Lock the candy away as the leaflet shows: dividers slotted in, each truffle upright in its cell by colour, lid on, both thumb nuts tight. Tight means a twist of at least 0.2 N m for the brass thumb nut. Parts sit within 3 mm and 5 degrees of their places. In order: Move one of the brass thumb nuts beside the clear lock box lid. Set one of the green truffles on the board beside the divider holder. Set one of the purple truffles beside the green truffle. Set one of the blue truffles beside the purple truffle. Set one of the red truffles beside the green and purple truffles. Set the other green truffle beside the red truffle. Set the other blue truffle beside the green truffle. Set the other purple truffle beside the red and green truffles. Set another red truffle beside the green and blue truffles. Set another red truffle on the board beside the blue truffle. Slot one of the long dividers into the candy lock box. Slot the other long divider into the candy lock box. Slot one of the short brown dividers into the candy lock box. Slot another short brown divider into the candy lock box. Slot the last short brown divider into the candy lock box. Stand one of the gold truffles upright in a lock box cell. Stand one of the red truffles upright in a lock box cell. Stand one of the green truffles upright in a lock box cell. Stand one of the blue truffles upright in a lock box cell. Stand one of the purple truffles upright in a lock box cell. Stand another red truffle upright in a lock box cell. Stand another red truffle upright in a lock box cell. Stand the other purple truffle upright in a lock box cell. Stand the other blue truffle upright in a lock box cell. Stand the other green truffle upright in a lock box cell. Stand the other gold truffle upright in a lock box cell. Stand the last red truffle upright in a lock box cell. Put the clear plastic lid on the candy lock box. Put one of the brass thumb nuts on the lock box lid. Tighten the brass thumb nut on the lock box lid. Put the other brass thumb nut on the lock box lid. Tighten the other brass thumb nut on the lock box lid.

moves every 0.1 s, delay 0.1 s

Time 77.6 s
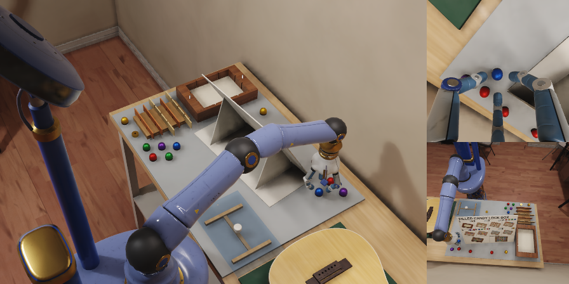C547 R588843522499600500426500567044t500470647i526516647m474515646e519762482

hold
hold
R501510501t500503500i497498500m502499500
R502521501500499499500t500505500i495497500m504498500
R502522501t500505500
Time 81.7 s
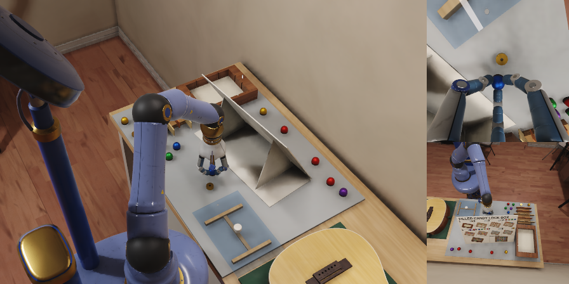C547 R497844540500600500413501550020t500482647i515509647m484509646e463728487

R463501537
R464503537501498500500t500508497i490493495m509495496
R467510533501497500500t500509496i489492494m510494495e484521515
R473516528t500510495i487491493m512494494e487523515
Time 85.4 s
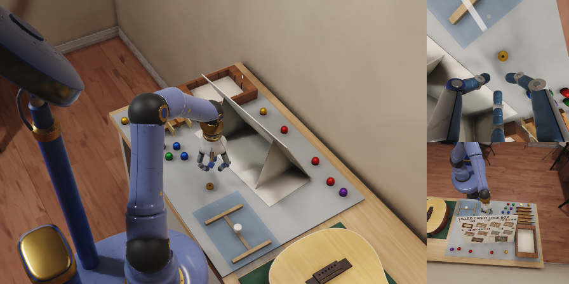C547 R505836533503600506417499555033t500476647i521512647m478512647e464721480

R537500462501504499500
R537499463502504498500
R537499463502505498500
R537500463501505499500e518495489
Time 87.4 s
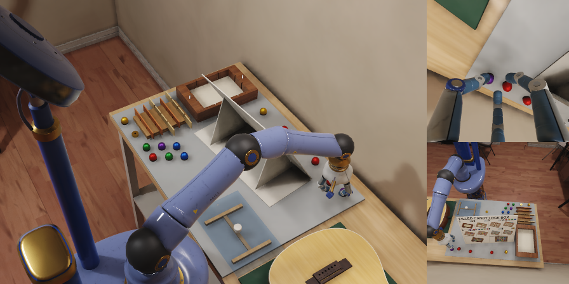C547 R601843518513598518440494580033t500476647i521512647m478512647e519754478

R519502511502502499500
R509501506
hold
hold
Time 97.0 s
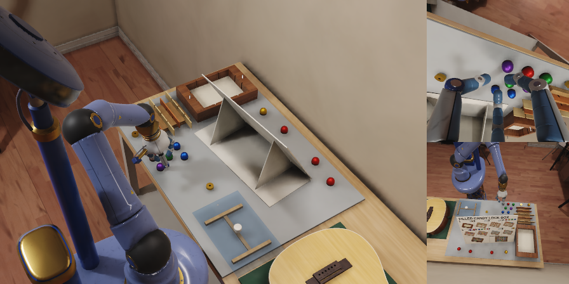C547 R463838545518597516463491593027t500478645i518510644m482510645e425727476

R546497477499497499500t500496502i505503503m495503503e529484498
R546499477500497500500e531486499
R546499476500498500500m491505504
R546499476499498500500
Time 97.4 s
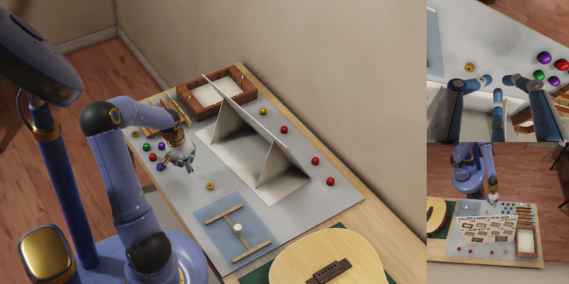C547 R481837537518597517459492591026t500478646i518510645m483510646e436722475

R546500476499497500500
R547500476500497499500
R546499476500497499500
R546499476500497500500e533495497
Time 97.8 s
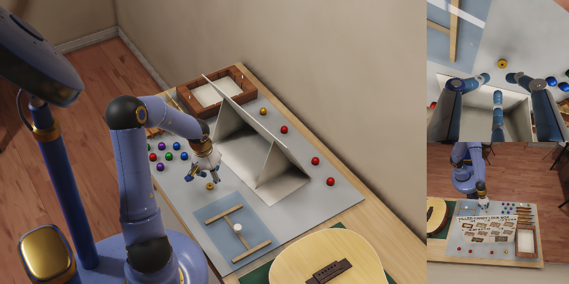C547 R504836525517597517455492589033t500475647i521512647m479512647e456716473

R547500476500497500500
R546500477500498499500
R546499477500498499500
R546499476500497500500
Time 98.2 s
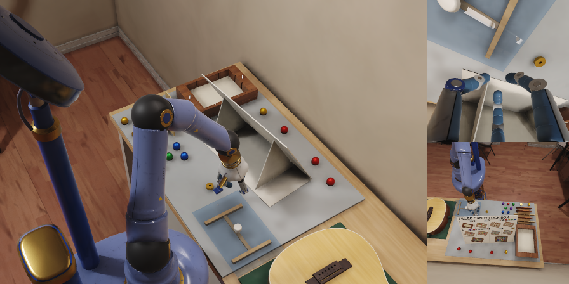C547 R522837516517597518451492587033t500475647i521512647m479512647e467715472

R546500476500497500500
R547499477500497499500e529506497
R547499480500497499500e528509500
R548500485500498500500
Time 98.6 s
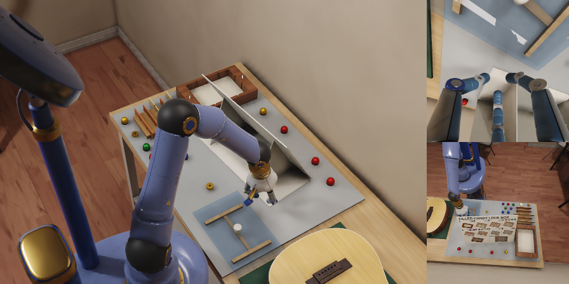C547 R543836505516597519447492585033t500475647i521512647m479512647e481717470

R551501493500497500500
R551501501500496499500
R548501512500497499500
R545501521500497499500e526529515
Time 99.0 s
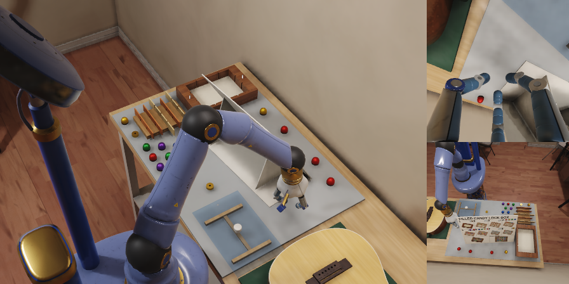C547 R568837503514597519443492582033t500475647i521512647m479512647e499727473

R541502530501497499500e523533517
R537502536501497499500
R535502540501497499500
R533503541501498499500
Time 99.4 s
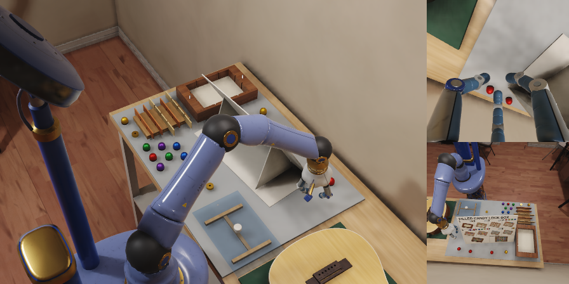C547 R584838514513597519439492579033t500475647i521512647m479512647e507739479

R530506539501498498500
R526509534501498498500
R517511523
R509512513502499499500
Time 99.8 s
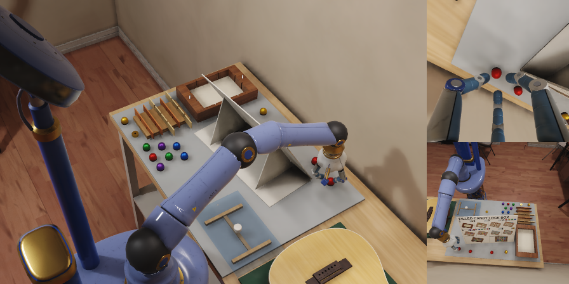C547 R598841532513597519436493576033t500475647i521512647m479512647e520764482

R503507507
hold
R499500501500500500500
hold
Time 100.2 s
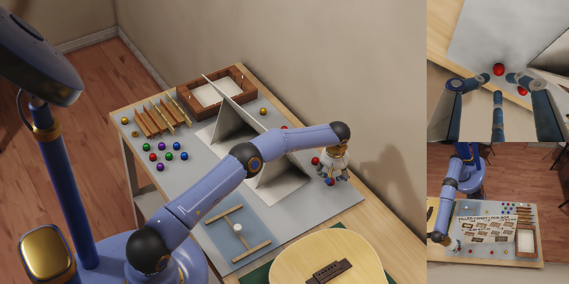C547 R599844534513597521435493576033t500475647i521512647m479512647e521767482

R500500500
hold
hold
R500510498
R500519497
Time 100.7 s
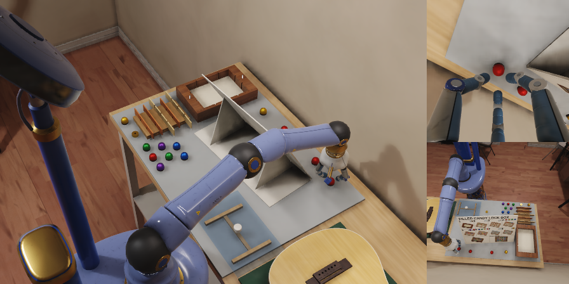C547 R599846534513597521435493576033t500475647i521512647m479512647e521767482

R500520498
R500515499
R500508499
hold
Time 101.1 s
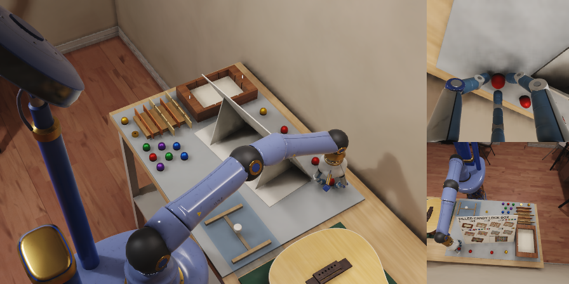C547 R599852533513597521435493576033t500475647i521512647m479512647e522770482

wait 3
Rt500505500i495497500m504497500
hold
Rt500505500m504497500
Rt500505500i495497500m505498500
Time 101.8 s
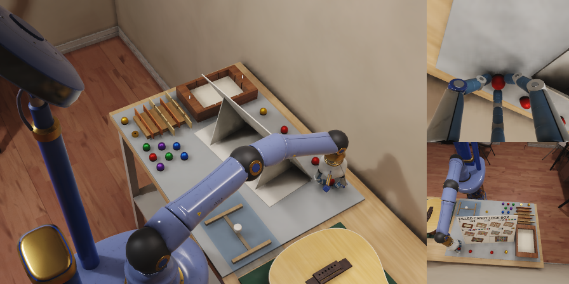C547 R599852533513597521435493576026t500479647i518510647m482510647e522770482

Rt500505500i497499500m505498500
Rt500501499i498499499m502499499
Rt500504497i493496496m507496496
Rt500508496i488493494m511493494
Rt500510496i487492493m513493493
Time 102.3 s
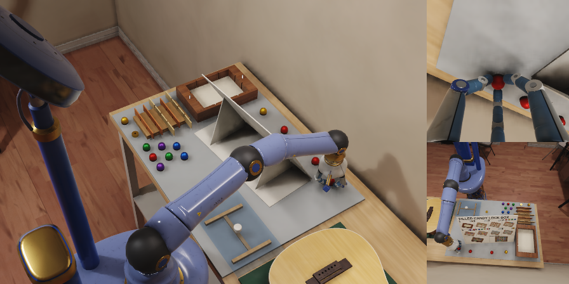C547 R599852533513597521435493576022t500481646i516509647m483509647e522770482

hold
Ri488493494
hold
hold
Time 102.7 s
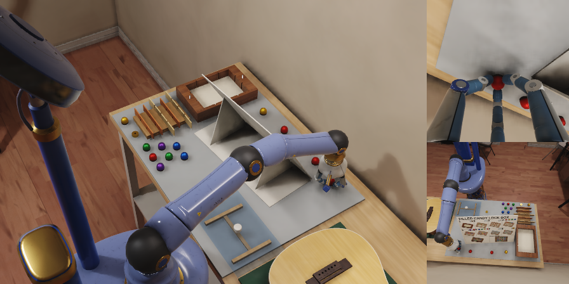C547 R599852533513597521435493576020t500482646i516509646m484509646e522770482

R498486498
R494474493500499500500
R483478479500497500500e482457501
R471488466500496501500e475447498
